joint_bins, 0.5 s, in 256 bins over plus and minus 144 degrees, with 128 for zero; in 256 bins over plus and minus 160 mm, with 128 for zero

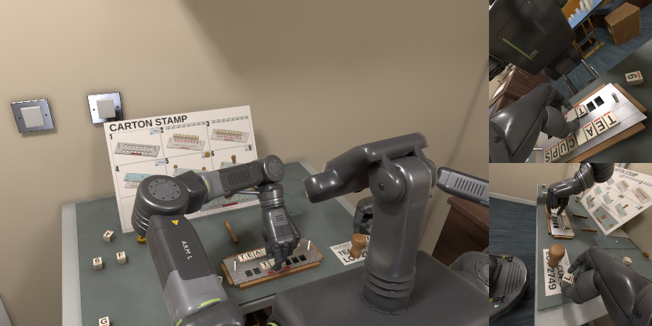R joints 115 85 -108 114 126 -63 -33, 377 -288 32, -23 19 -95, 54 84 4, 15, tips 15 26 124, 15 68 126, 6 44 74, -10 40 66, -22 39 60. L joints 111 8 -103 82 141 -95 -112, 378 -10 38, -5 0 -100, 100 -3 -5, 9, tips 16 -30 124, 15 -63 125, 7 -45 63, -10 -43 56, -22 -42 51. Torso joints 188. Base. Camera -206 332 723, 78 -34 -52, -38 -92 4

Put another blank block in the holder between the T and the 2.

128 128 128 128 128 128 128 40 128 128 128 128 128 128 128 128 128 128 128 128 128 128 128 128 128 128 128 128 128 128 30 128 138 130 127 118 131 128 128 128 128 128 128 128 128 128 128 128 128 128
